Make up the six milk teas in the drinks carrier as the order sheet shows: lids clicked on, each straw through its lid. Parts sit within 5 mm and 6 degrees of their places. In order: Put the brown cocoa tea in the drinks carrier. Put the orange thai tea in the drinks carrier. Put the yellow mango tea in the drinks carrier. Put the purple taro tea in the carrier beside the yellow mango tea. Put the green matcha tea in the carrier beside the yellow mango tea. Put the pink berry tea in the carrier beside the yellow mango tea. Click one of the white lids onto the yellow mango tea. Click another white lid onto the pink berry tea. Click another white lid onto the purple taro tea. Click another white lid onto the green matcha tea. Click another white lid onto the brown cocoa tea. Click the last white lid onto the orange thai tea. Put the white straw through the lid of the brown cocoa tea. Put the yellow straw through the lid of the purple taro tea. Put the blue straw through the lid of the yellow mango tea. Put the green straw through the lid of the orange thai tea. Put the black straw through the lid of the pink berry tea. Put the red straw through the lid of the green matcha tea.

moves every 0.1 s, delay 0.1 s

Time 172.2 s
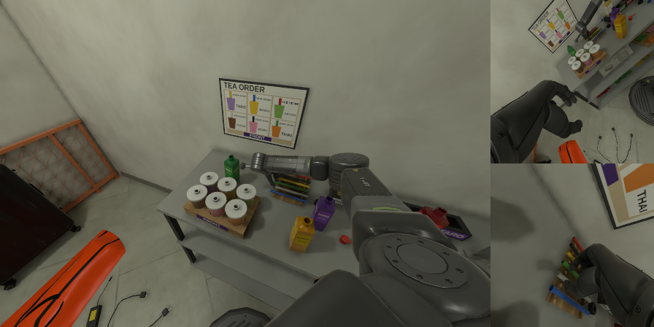C539 R538651395533593486540500592012t515528624i515566625m506544574r490540566l479539560e573577335 L388569267500600500450500413037t515480624i524427625m507427625r490460566l478461560e372561182 E470540

R500499500e499495502
Re497488505
Re496483506
Re495482506
Re494482506
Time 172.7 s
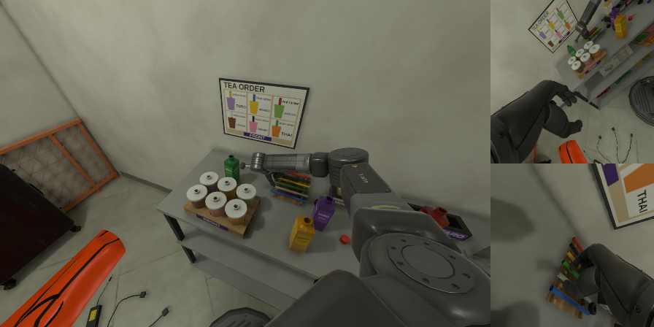C539 R538651395533593486540500592012t515528624i515566625m506544574r490540566l479539560e572573337 L388569267500600500450500413037t515480624i524427625m507427625r490460566l478461560e372561182 E470540

Re493483506
Re492482506
Re492482505
Re493485504
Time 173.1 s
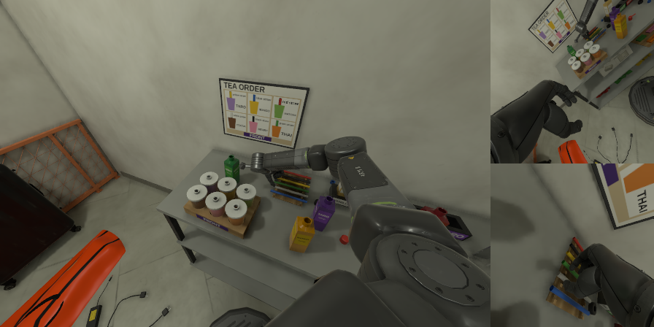C539 R538651395533593486540500592012t515528624i515566625m506544574r490540566l479539560e569566339 L388569267500600500450500413037t515480624i524427625m507427625r490460566l478461560e372561182 E470540

hold
hold
hold
R502504499
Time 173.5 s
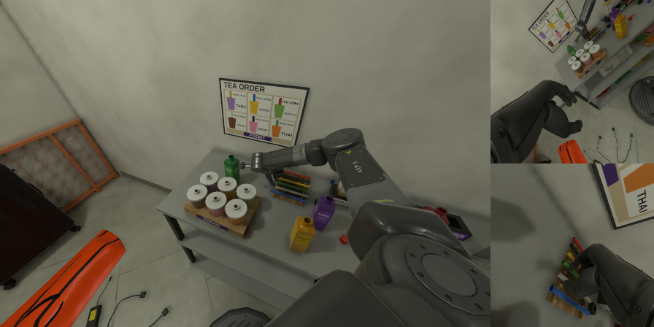C539 R538650395533593486540500592012t515528624i515566625m506544574r490540566l479539560e567562340 L388569267500600500450500413037t515480624i524427625m507427625r490460566l478461560e372561182 E470540

R503509498
R502511498
R501510499
R500510500
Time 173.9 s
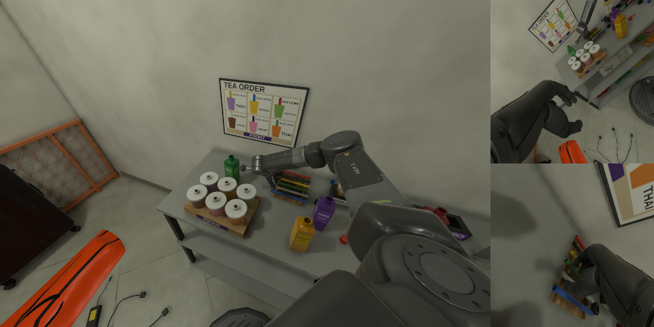C539 R538654394533593485540500592012t515528624i515566625m506544574r490540566l479539560e567564340 L388569267500600500450500413037t515480624i524427625m507427625r490460566l478461560e372561182 E470540

R500509500
R500505499
R501501500
hold
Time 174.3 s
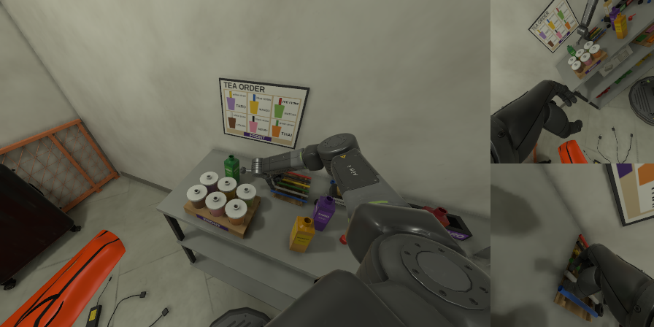C539 R538657394533593485540500592012t515528624i515566625m506544574r490540566l479539560e566566340 L388569267500600500450500413037t515480624i524427625m507427625r490460566l478461560e372561182 E470540

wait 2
Rt500505500i500496500
hold
Rt500505500i500496500
Rt500505500i500496500
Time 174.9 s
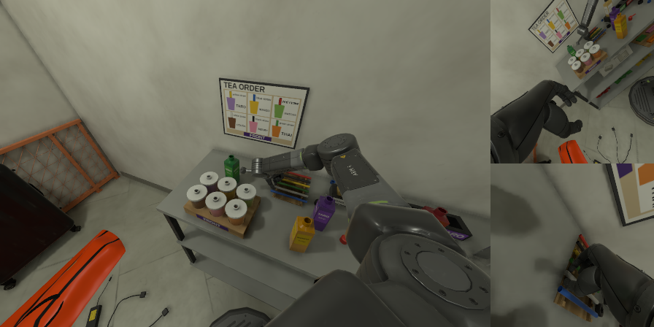C539 R538657394533593486540500592006t515532624i515563625m506544574r490540566l479539560e566566340 L388569267500600500450500413037t515480624i524427625m507427625r490460566l478461560e372561182 E470540

Rt500504500i501496500
Rt500504500i501496500
Rt500501500i500499500
Rt500505498i500496498m500500499r500500499l500500499
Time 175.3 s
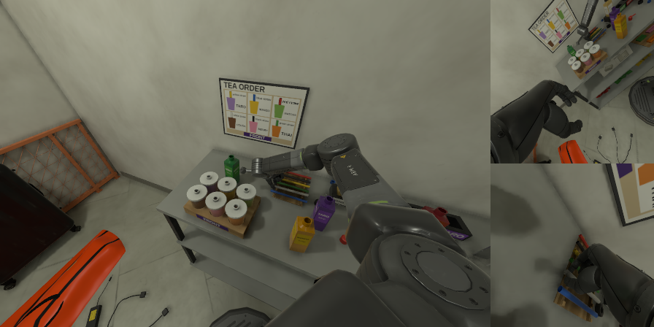C539 R539657394533593486540500592001t515535625i516560626m506544574r490540566l479539560e566566340 L388569267500600500450500413037t515480624i524427625m507427625r490460566l478461560e372561182 E470540

Rt501507497i501493497m500500497r500500497l501500497
Ri501494498
R500494499t500507498i501494499m500500497r500500497l501500497
R500485499m500500497r500500497l500500497
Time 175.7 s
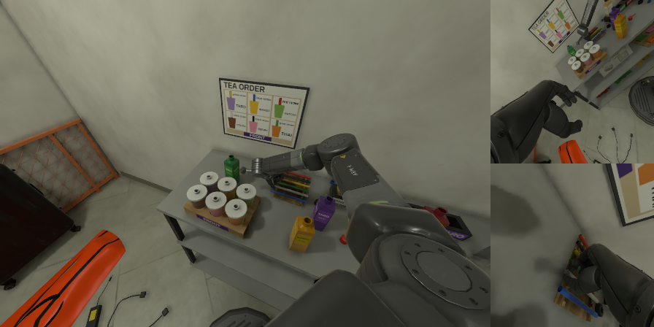C539 R539657394533593486540500592000t516537624i516558625m506544572r490540563l479539557e566566340 L388569267500600500450500413037t515480624i524427625m507427625r490460566l478461560e372561182 E470540

R498472499500499502500m500500497r500500497e511483499
R493461497500498504500e517477497
R486456494499496508500m500500497r500501497l500501498e520477496
R477457491498494513500e520479495
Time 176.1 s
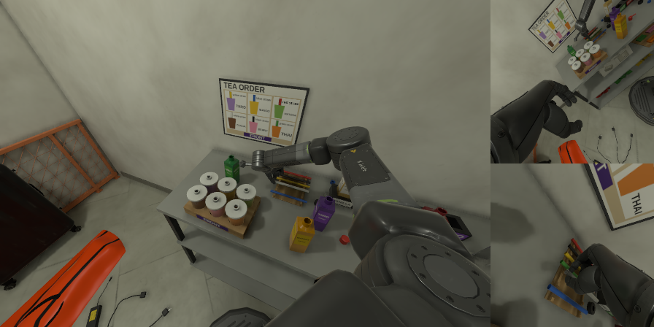C539 R537648394531594486539501592000t515537624i516558625m506544569r490540560l479539555e570561340 L388569267500600500450500413037t515480624i524427625m507427625r490460566l478461560e372561182 E470540

R472459490498492516500
R470462490498492517500t501505499m500501497r499501499l500501499
R469465489498491517500
R469466489498491517500
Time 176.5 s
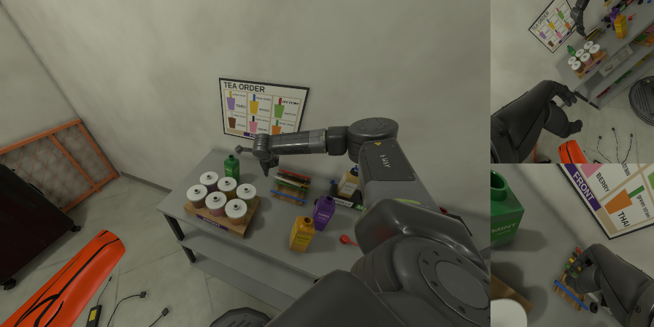C539 R526631390513598486528510595000t515537624i516558625m506544566r490541558l479540553e578553337 L388569267500600500450500413037t515480624i524427625m507427625r490460566l478461560e372561182 E470540

R469466489498492517500t501507498i501494498r500501499
R470467490498492518500
R469469490499492518500e509494494
R470470490499492517500e507494496
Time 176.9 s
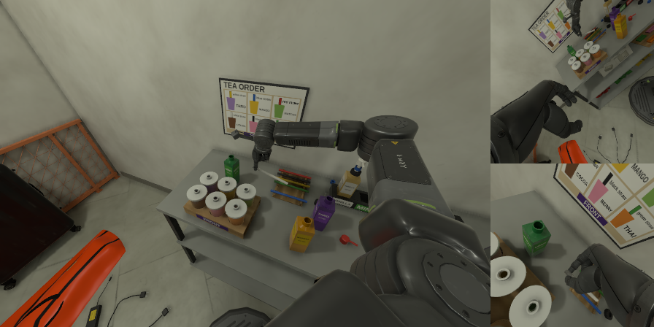C539 R510616386488598484511518598000t515537624i516558625m506545564r490542557l478541552e583550335 L388569267500600500450500413037t515480624i524427625m507427625r490460566l478461560e372561182 E470540

R469469489498491517500e505496497
R470471489498491518500e505498497
R470472490498492518500e503498498
R470473490498492518500
